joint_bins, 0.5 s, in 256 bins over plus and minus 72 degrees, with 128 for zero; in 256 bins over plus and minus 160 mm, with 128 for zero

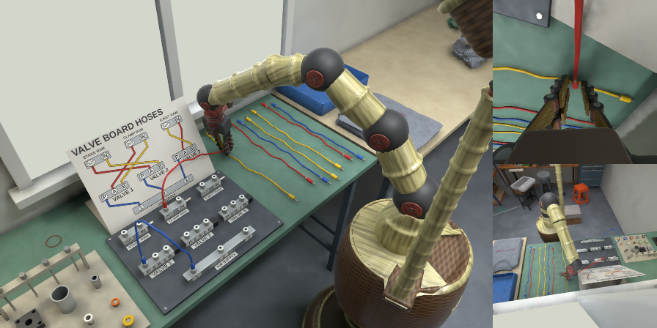R joints -3 35 11 79 -18 56 -79, 721 -33 36, 1 -26 -97, 100 4 0, 22. Torso joints 71. Base. Camera 23 892 1049, 39 -61 -69, -84 -54 -1

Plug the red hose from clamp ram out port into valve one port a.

128 128 128 128 128 128 128 0 128 128 128 128
